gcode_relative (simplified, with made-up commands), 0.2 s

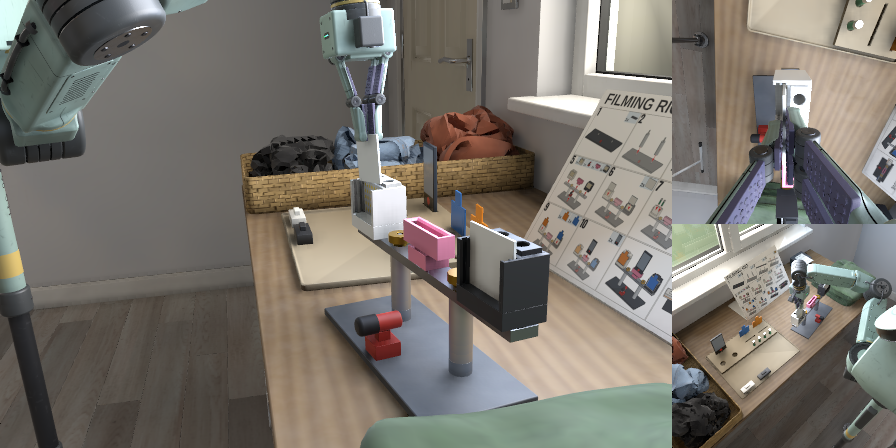R 659 -120 253, 2 -13 -99, 99 16 0, 2. Base. Camera 464 -927 376, 17 94 -29, 98 -19 -5

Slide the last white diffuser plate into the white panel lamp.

G91 G1 X0.3 Y0.4 Z-1.6 A0.0 B0.0 C0.0 S0.0
